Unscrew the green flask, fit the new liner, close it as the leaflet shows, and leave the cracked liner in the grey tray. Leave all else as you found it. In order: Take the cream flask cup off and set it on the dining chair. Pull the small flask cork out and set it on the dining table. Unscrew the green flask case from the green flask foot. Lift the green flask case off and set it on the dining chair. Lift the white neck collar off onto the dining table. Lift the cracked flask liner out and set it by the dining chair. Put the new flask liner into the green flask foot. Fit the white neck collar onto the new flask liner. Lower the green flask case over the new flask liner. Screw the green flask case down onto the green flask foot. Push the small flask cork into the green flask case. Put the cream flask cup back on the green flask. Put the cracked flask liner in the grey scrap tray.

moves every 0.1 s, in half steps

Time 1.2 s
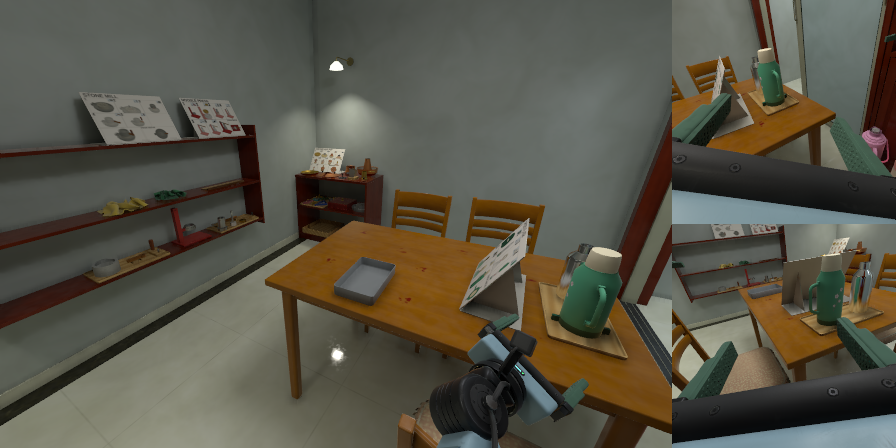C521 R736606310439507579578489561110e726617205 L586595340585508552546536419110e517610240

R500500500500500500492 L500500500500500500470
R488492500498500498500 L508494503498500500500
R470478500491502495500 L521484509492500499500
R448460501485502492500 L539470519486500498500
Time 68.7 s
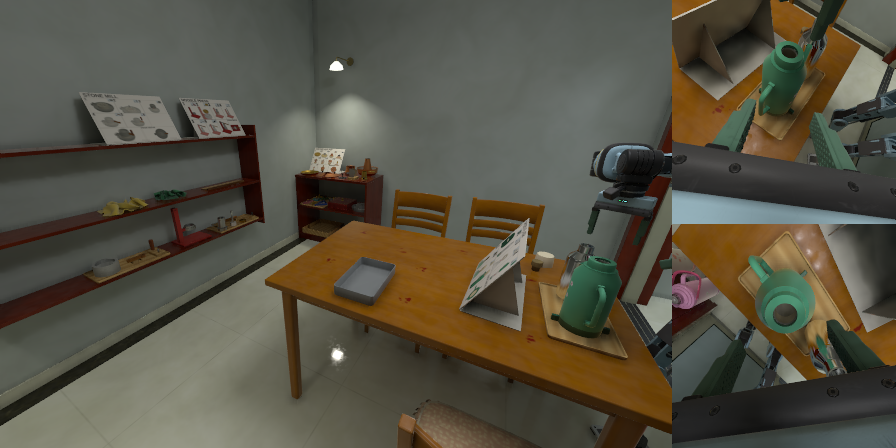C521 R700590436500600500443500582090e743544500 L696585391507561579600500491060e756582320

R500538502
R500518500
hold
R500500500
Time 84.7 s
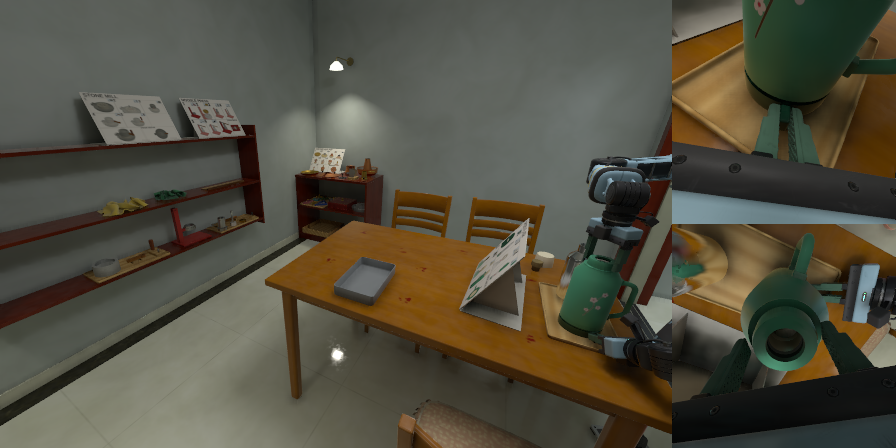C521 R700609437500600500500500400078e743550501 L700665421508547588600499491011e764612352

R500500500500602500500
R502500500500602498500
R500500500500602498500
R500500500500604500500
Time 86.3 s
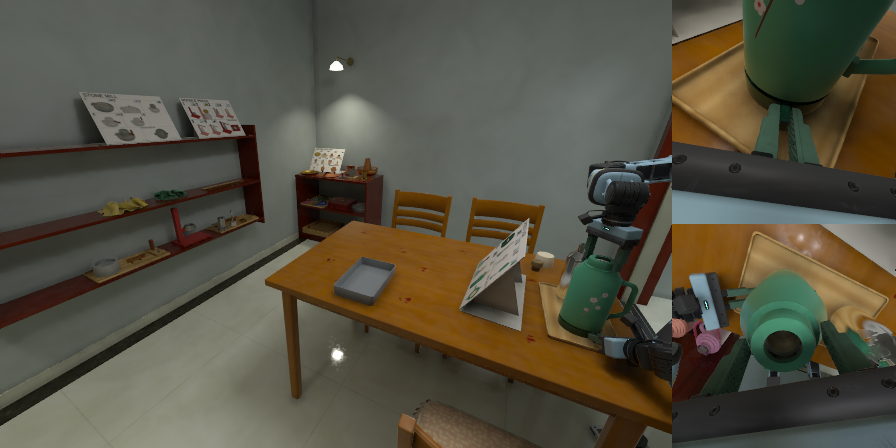C521 R700609437500600500499500600078e743554501 L700665421508547588600499491011e764612352

R500500500500602500500
R498500500500602498500
R500500500500604498500
R500500500500602500500
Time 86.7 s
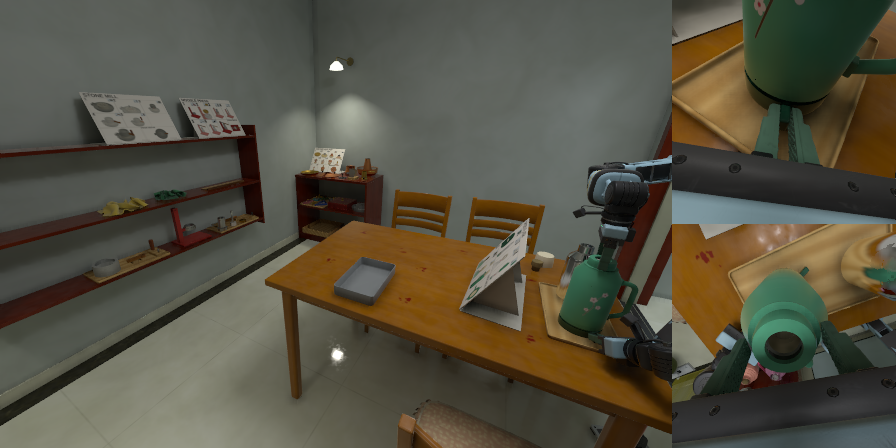C521 R700609437500600499570500572078e743556501 L700665421508547588600499491011e764612352

R500500500500602500500
R500500500500602498500
R500500500500596498500
R500500500500558500500
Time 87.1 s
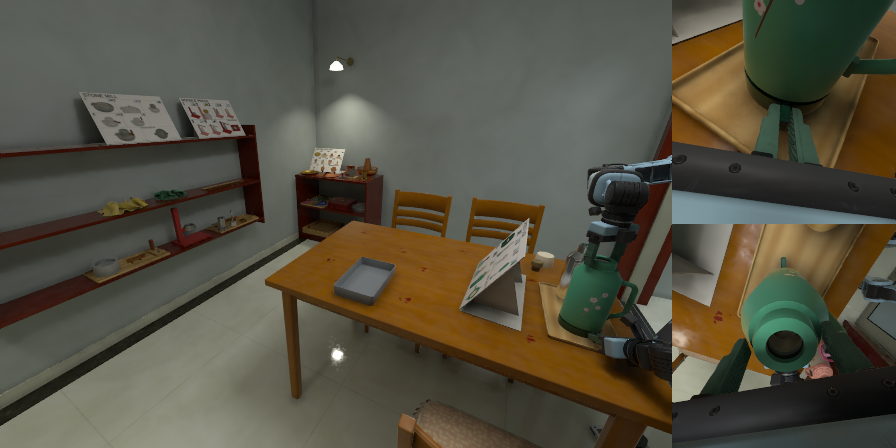C521 R700609437500600499600500503078e744557501 L700665421508547588600499491011e764612352

R500500500500518500500
hold
R500500500500500500466
hold
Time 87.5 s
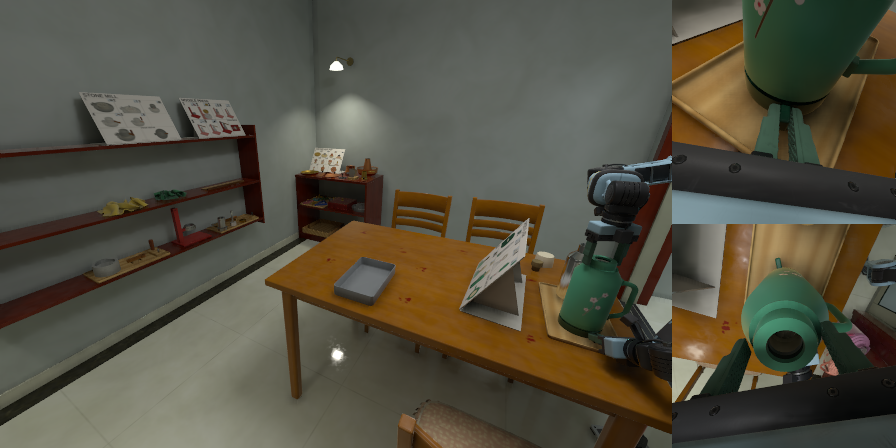C521 R700609437500600499600500495074e744557501 L700665421508547588600499491011e764612352

hold
hold
R500500500502492500500
R500500500502456500500
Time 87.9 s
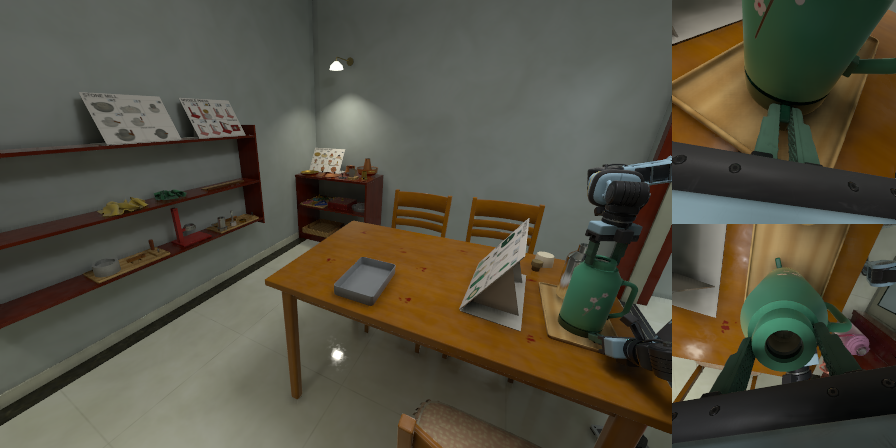C521 R700609437500600500600500497064e744557501 L700665421508547588600499491011e764612352

R500500500500418500500
R500500500500402500500
R500500500500398500500
R500500500500398500500
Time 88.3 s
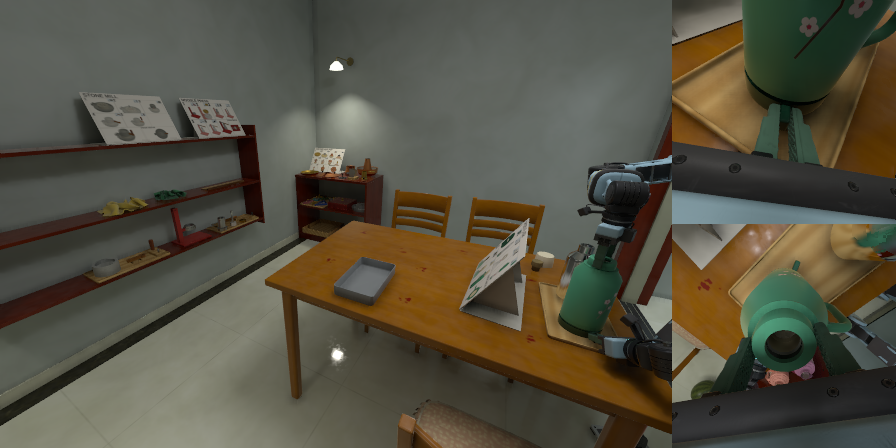C521 R700609437500600500579500562064e743555501 L700665421508547588600500491011e764612352

R500500500500398500500
R500500500500398502500
R500500500500398502500
R500500502500398502500
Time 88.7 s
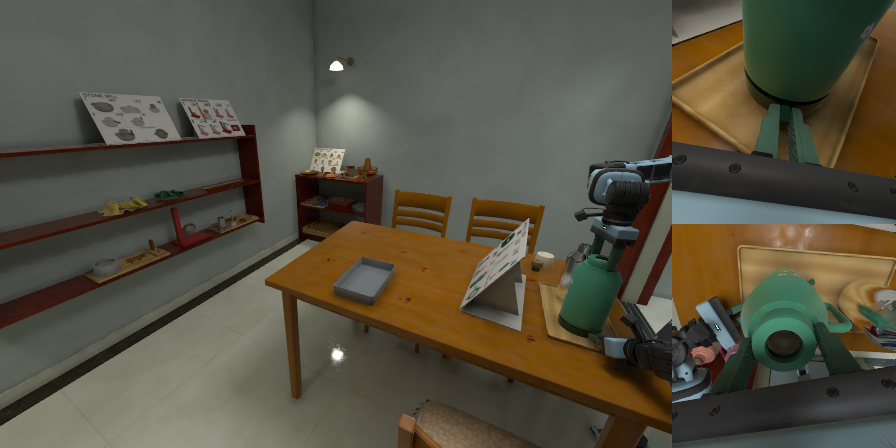C521 R700609437501600500512500599064e743554501 L700665421508547588600500491011e764612352

R500500502500398500500
R500500502500398500500
R500500500500398500500
R500500500500398500500
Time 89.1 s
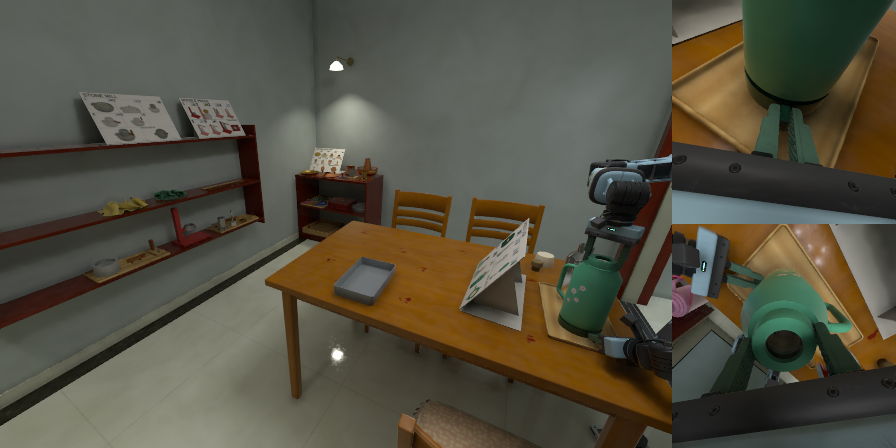C521 R700608437501600500439500579064e743553500 L700665421508547588600500491011e764612352

R500500502500398500500
R500500502498398500500
R498500502498398500500
R498502502500398500500
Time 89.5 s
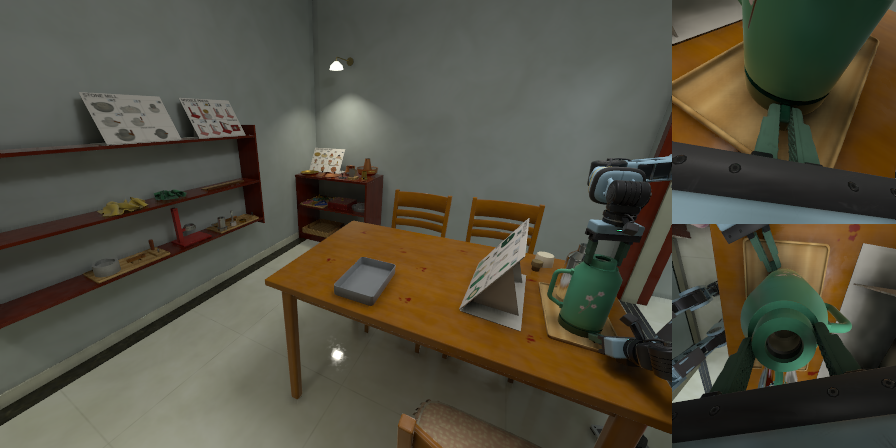C521 R700608437500600500401500513064e743552500 L700665421508547588600499491011e764612352

R500502502500398502500
R500502502500398502500
R498502502500406500500
R496502501500442500500
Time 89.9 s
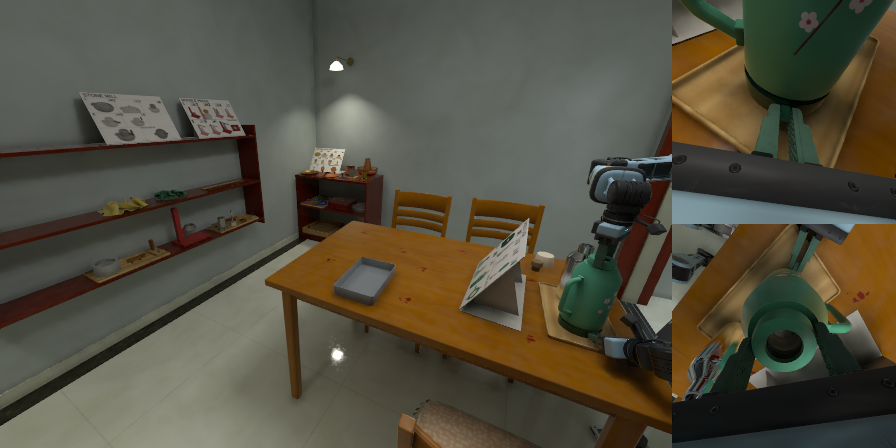C521 R700608437500600500419501441064e743551501 L700665421508547588600500491011e764612352

R498500500500480502500
R500496500
R498490500
R498480500
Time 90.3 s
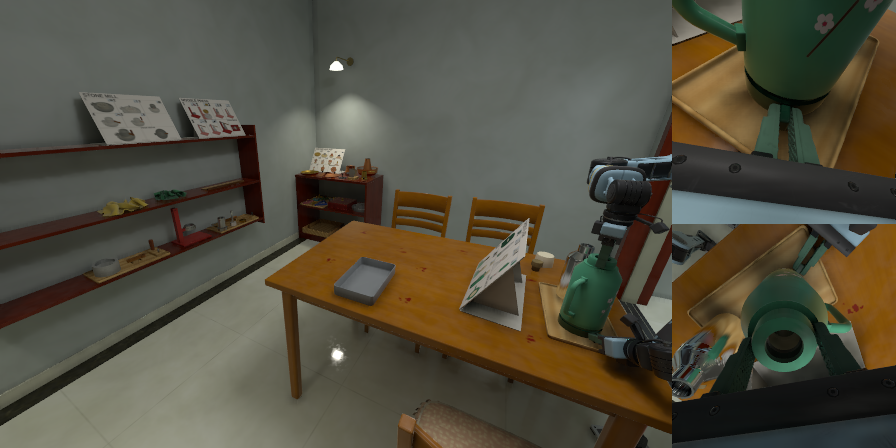C521 R700608437500600500425500434064e743550501 L700665421508547588600500491011e764612352

R500474500
R500478500
R500486500
R500492500
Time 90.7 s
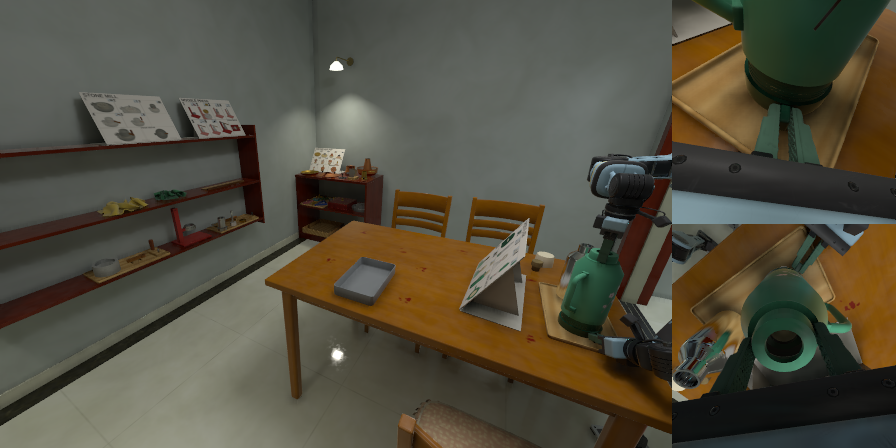C521 R700603437500600501425500434064e743548501 L700665421508547588600500491011e764612352

hold
hold
hold
R500478500500504500500
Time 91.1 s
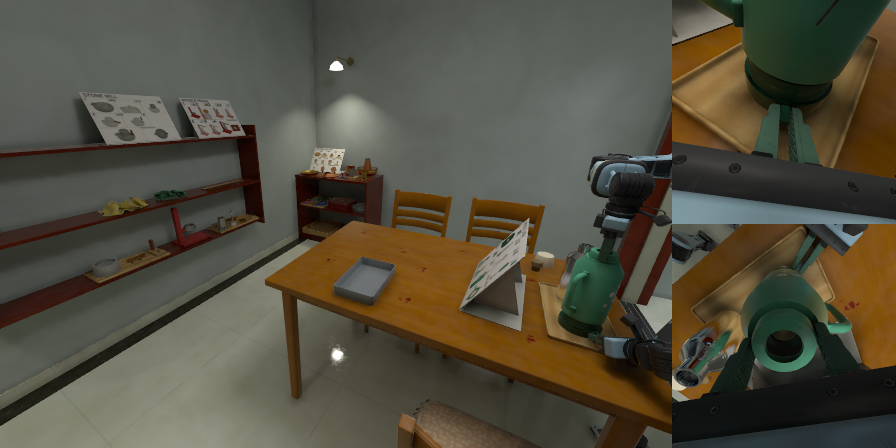C521 R700602437500600501424500435064e743548501 L700665421508547588600500491011e764612352

R500452500500510500500
R500422498500514500500
R502404498498518500500
R502396500498520500500
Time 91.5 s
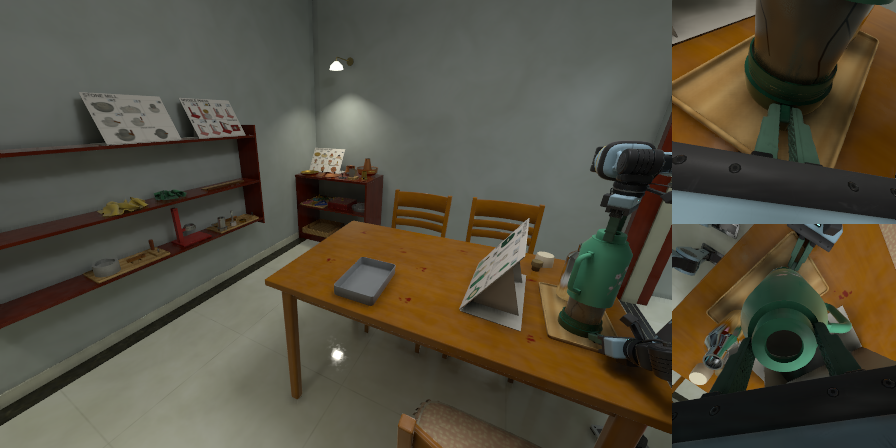C521 R700584437500600500417500444064e743539501 L700665421508547588600500491011e764612352

R500396502500522498500
R500394500500522500500
R502396500500520500500
R502396500500520500500e517428479
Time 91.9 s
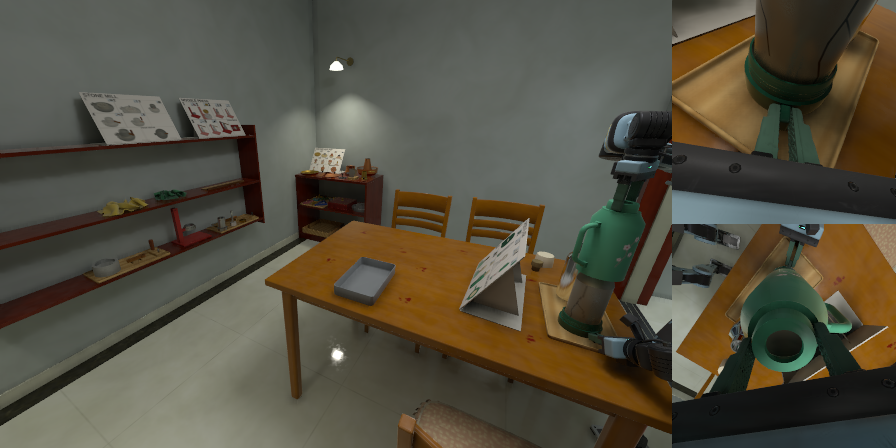C521 R700561437501600500409501458064e744527497 L700665421508547588600500491011e764612352

R500394500500522500500e525418476
R501396504500520502500e527424476
R502408516500520502500e526432486
R502436546500520500500e524450527
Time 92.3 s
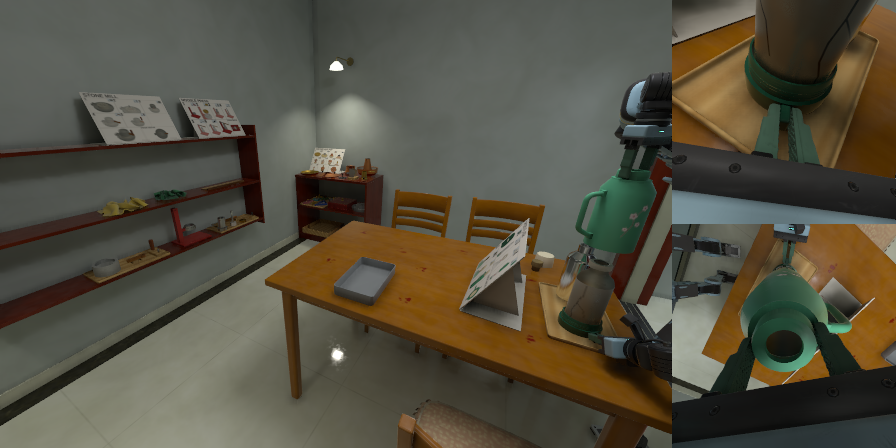C521 R700540439500600500404500474064e750510493 L700665421508547588600500491011e764612352

R505468580500520500500e518464570
R506490602498520500500e516478599
R509500610498520500500
R510504612500520500500
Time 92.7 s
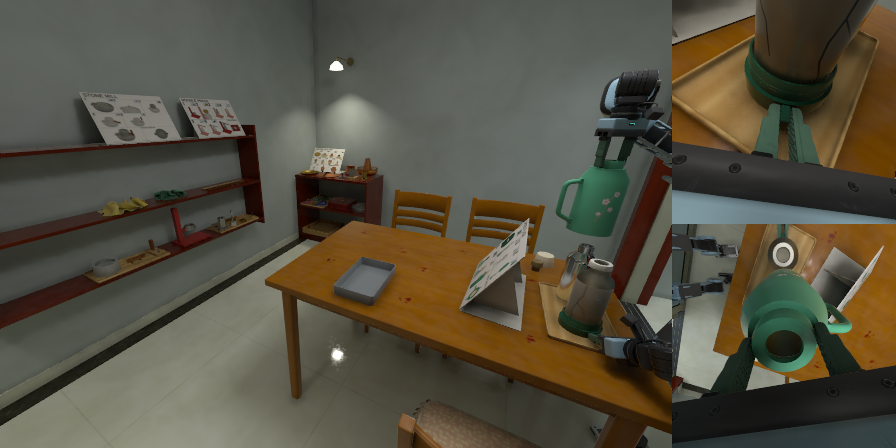C521 R702538462499600499401499489064e754505512 L700665421508547588600500491011e764612352

R510504612502520500500
R509502610500520500500
R509502610500520500500
R510502612500520498500
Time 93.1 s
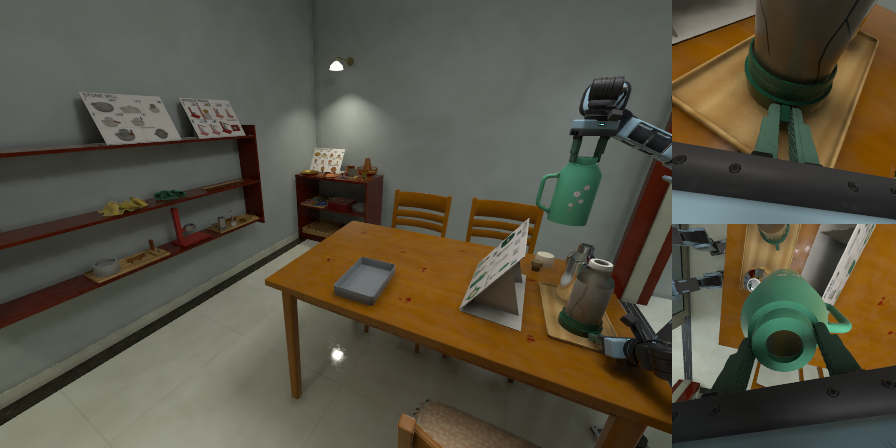C521 R704539487499600499400499504064e760507532 L700665421508547588600500491011e764612352

R510504612500520498500e544494567
R508504612500520500500e549488562
R510502612500520502500e545500558
R510504612502520500500e540512553
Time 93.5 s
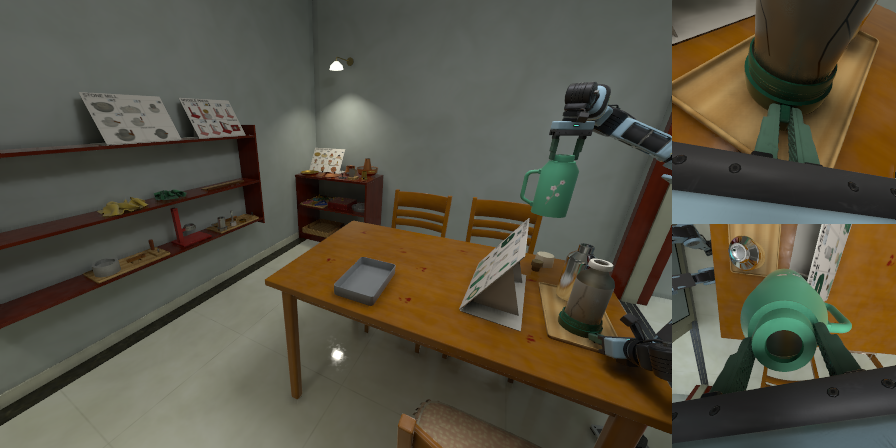C521 R706540511499600499402500520064e770508547 L700665421508547588600500491011e764612352

R510500612500520500500e537512547
R508506612500522500500e532518544
R509506610500522500500e532514538
R510512598500520500500
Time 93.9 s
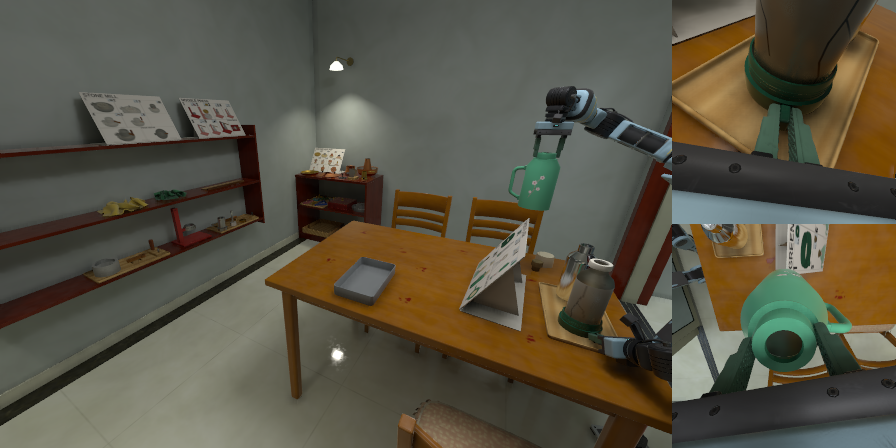C521 R708542536500600499407500536064e778511557 L700665421508547588600500491011e764612352

R508528586500518500500
R505546568502516500500
R504560554502518500500
R501576534500516500500
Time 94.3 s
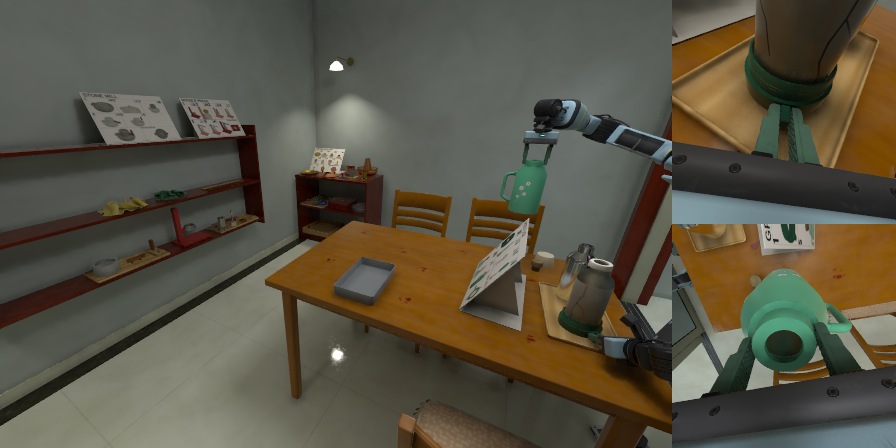C521 R709553550500600500412500548064e783517563 L700665421508547588600499491011e764612352

R501592520500516500500
R501602508500514500500
R500606502500514500500
R500610500500514500500
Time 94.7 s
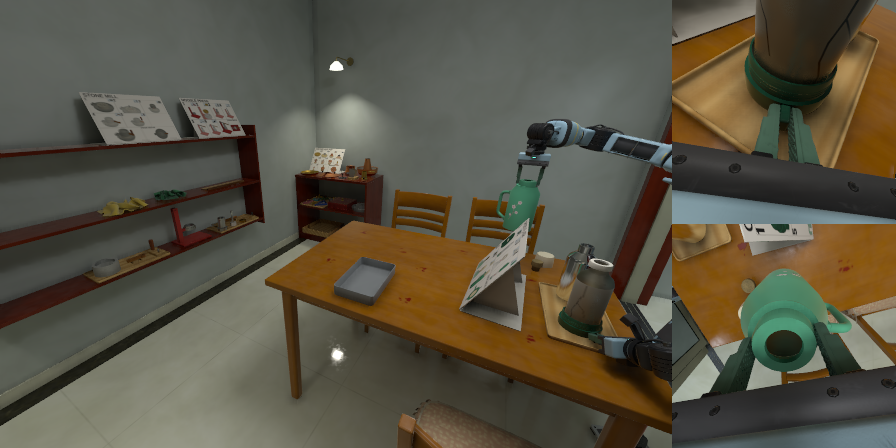C521 R709576552499600500418499557064e785526568 L700665421508547588600499491011e764612352

R500612500500514500500
R500610500500514500500
R500610500500516500500
R500600500500514500500e492530499
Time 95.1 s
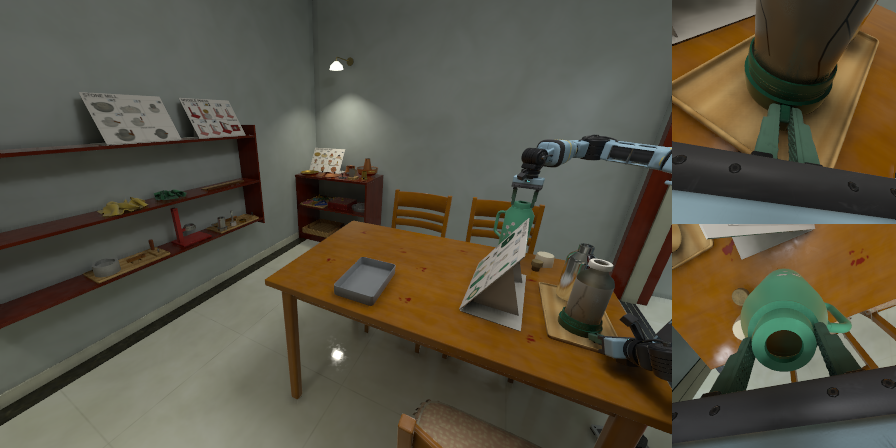C521 R709601552499600500425499566064e784536570 L700665421508547588600499491011e764612352

R502584500500510500500
R500558498500508500500
R500538500
R500514500500502500500
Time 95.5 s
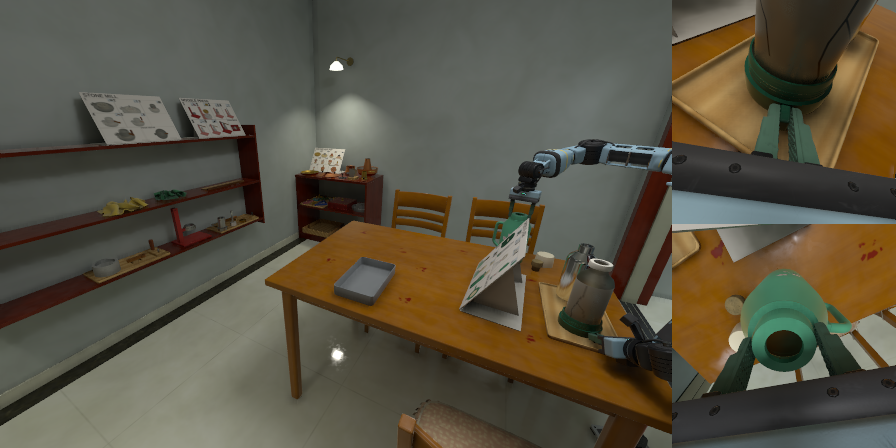C521 R709613552500600500428500570064e783540569 L700665421508547588600500491011e764612352

hold
hold
hold
R500504500
R500510500
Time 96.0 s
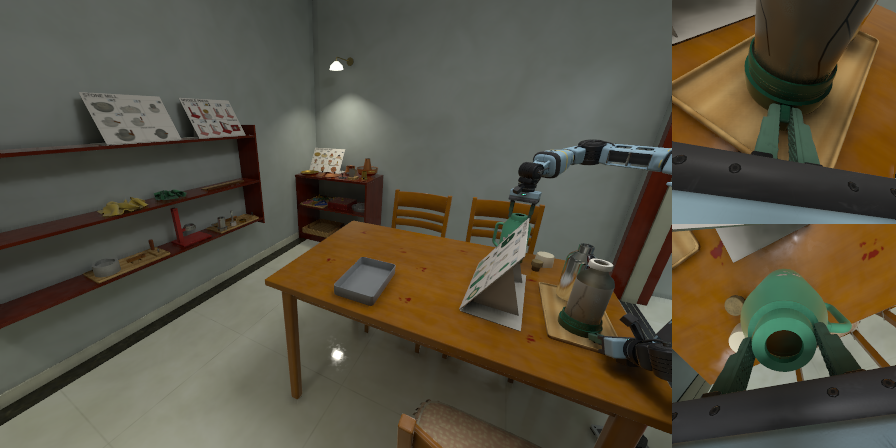C521 R709614552499600500428500570064e783541569 L700665421508547588600499491011e764612352

R500518500
R500520500
R500518500
R500512500500500500522
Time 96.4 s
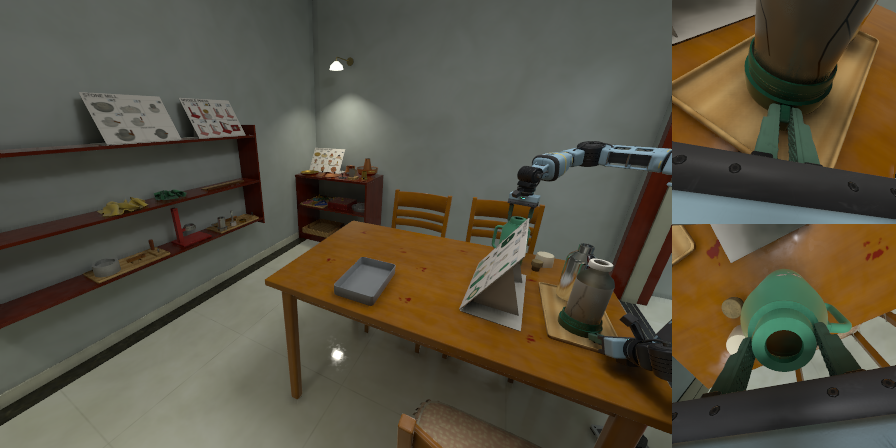C521 R709617552499600500428500570064e782542569 L700665421508547588600500491011e764612352

R500506500
hold
hold
R500496500500500500504
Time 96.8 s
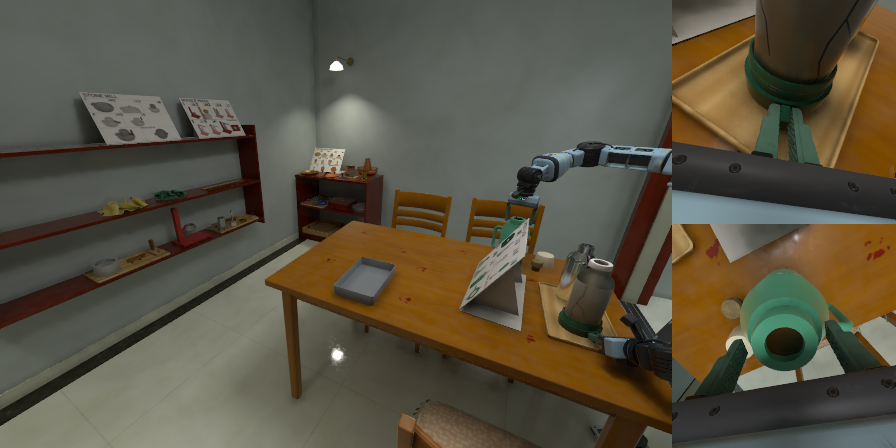C521 R709618552500600500428500570090e782543569 L700665421508547588600499491011e764612352

R502478500
R502456500
R500428500
R499408496498500502491
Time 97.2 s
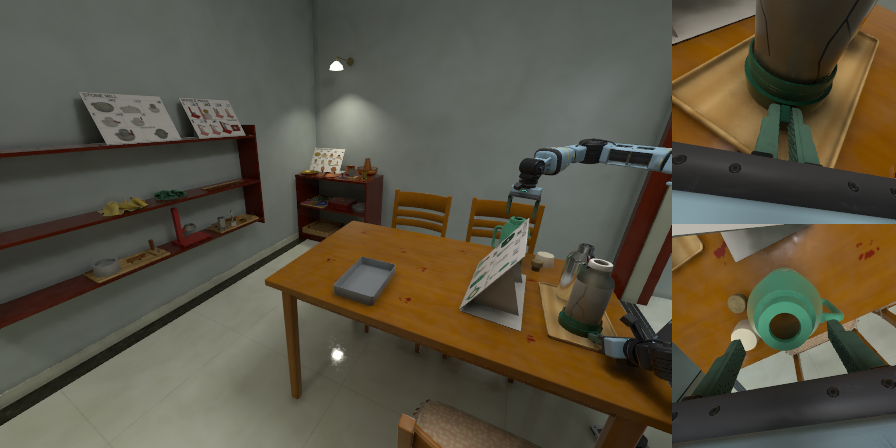C521 R709606552499600500428500570090e783539569 L700665421508547588600499491011e764612352

R500408486495500505500e513464504
R500424470493500505500
R498452440493500505500
R495476410493500507500
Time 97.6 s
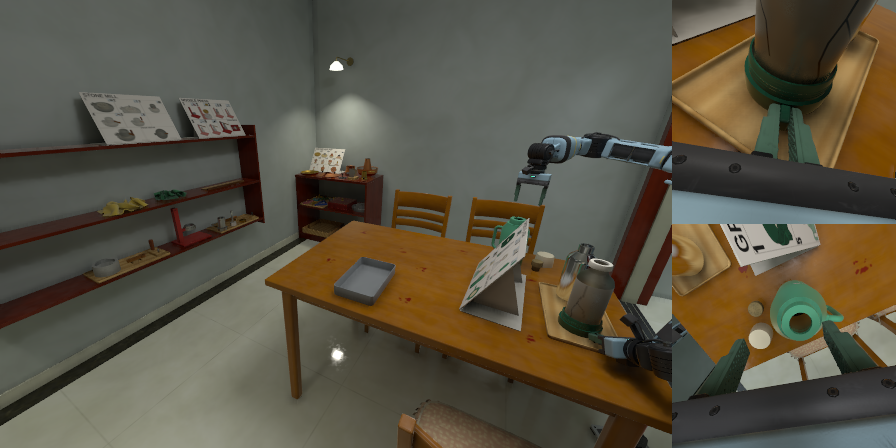C521 R709592542495600495428500570081e785533570 L700665421508547588600499491011e764612352

R496492396493500507500
R497494393493500507500e475490483
R497496391491500507500e471488480
R497494393491500507500
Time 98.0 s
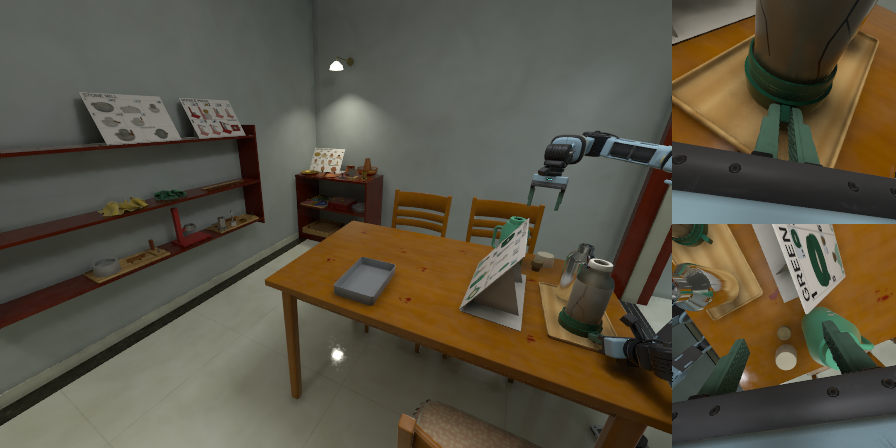C521 R708591518489599489429500570081e780531566 L700665421508547588600499491011e764612352

R497496393493500507500
R497494393493500507500
R497494391491498507500
R497496393491498507500e458490459
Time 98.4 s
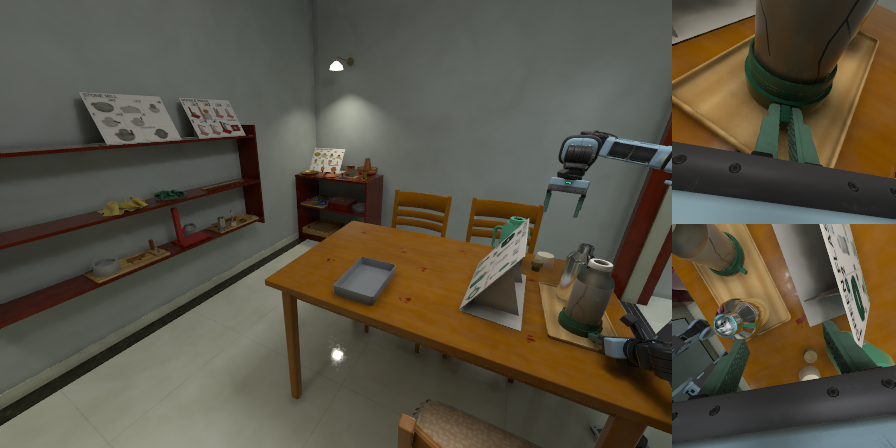C521 R707590494484597483428500570081e771531559 L700665421508547588600499491011e764612352

R497496393493500507500
R497494391493500507500
R497496393491500505500
R497494393491500507500
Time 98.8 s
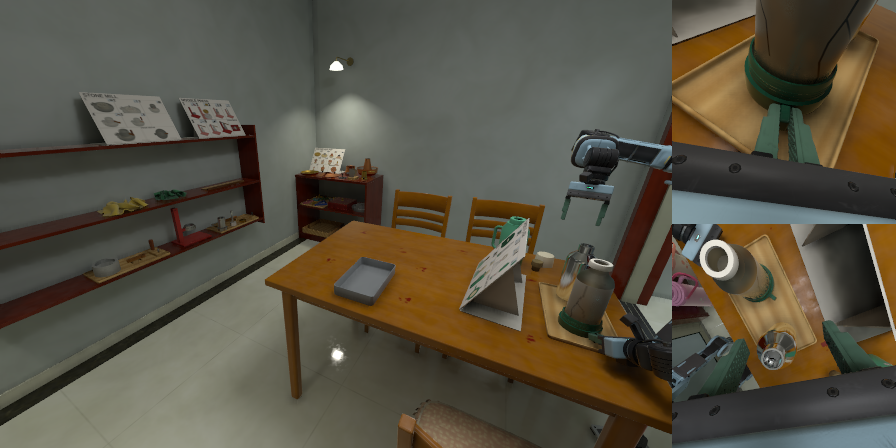C521 R707589470479595478428500570081e761529548 L700665421508547588600499491011e764612352

R495494394491500507500e459490437
R495496394493500507500
R496502400493500507500
R493512408493500507500
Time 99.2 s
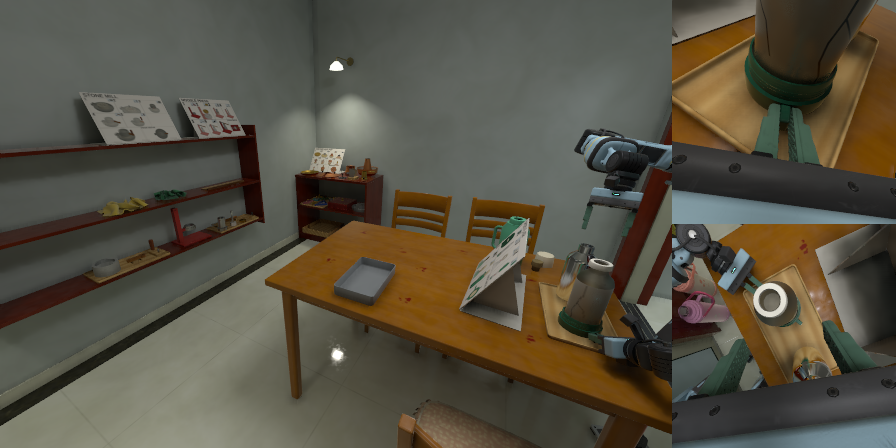C521 R706589447474593473428500570081e753528534 L700665421508547588600499491011e764612352

R487530437
R485544466
R490532487
hold
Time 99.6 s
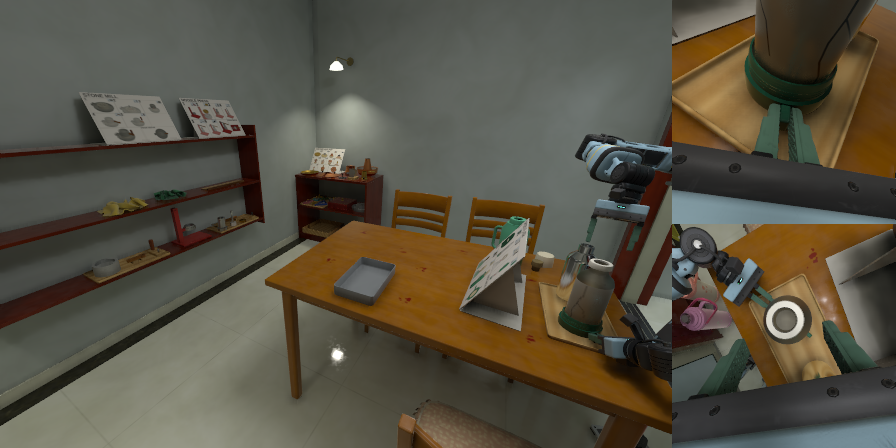C521 R703595440473592472428500570081e748532526 L700665421508547588600499491011e764612352

hold
hold
R498514498
R493528493
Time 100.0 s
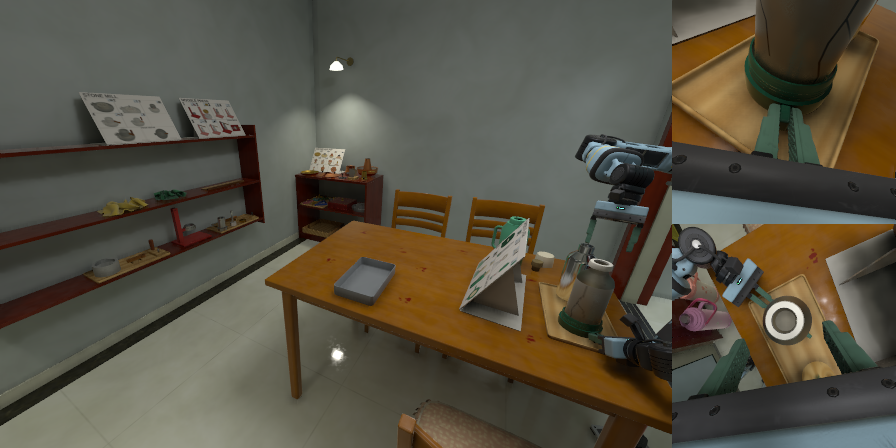C521 R703597440473592472428500570081e748533526 L700665421508547588600499491011e764612352

R488542490
R484548488
R486546488
R490536489e494516485
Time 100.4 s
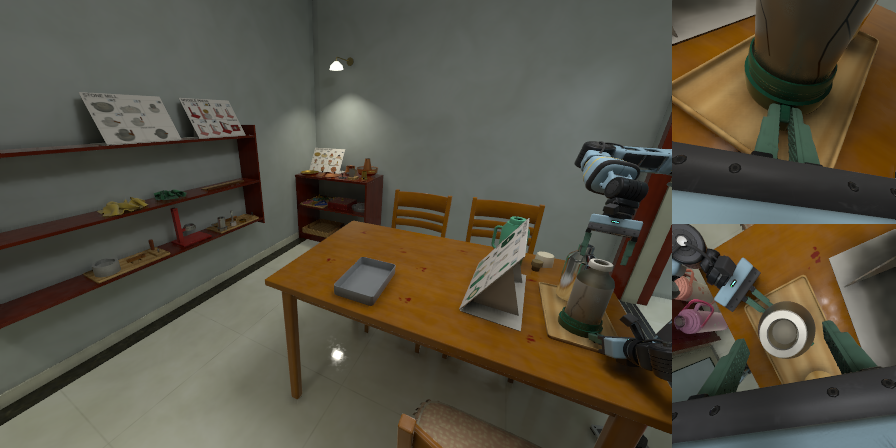C521 R700607437473592472428500570081e746539522 L700665421508547588600499491011e764612352

R493524493e496508488
R495514497
hold
hold
